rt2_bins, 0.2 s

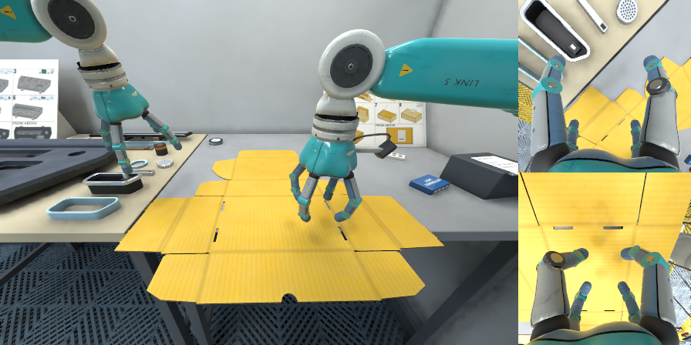R 426 -106 881, 0 1 -100, -72 70 1, 63, tips 0 -38 123, 38 0 123, 0 39 123, -38 0 123. L 540 252 949, 26 -1 -97, 96 3 26, 126, tips 0 73 123, 73 0 123, 0 -72 123, -73 0 123. Base. Head 0 29. Camera 168 0 1088, 88 0 -48, 0 -100 0

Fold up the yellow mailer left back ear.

0 128 134 105 128 128 128 126 128 128 128 128 128 128 128 128 128 128 128 128 128 131 116 128 128 128 0 128 128 128 128 128 128 128 128 128 128 128 128 128 128 128 128 128
